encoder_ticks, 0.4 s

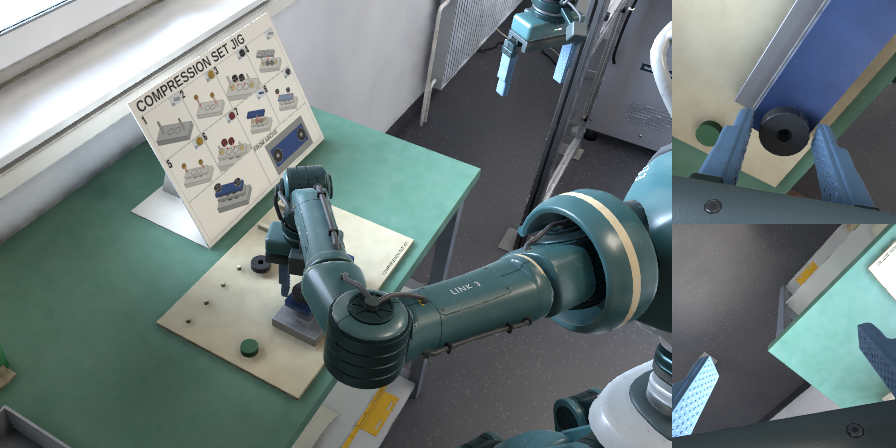R joints 125 9 -95 80 -56 97 -109, 416 17 326, 0 0 -100, 0 100 0, 110. L joints 50 100 -55 114 94 -83 161, 319 477 97, -1 0 -100, -56 -83 1, 46. Torso joints 395. Base. Camera -366 798 933, 65 -35 -67, -43 -90 5
3473,2151,965,2953,1412,3150,808,110,2614,3183,1417,3340,3115,1100,3881,46,395,0,0,2048

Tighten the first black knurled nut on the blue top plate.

3473,2151,965,2953,1412,3151,808,110,2612,3183,1418,3340,3115,1101,3932,24,395,0,0,2048
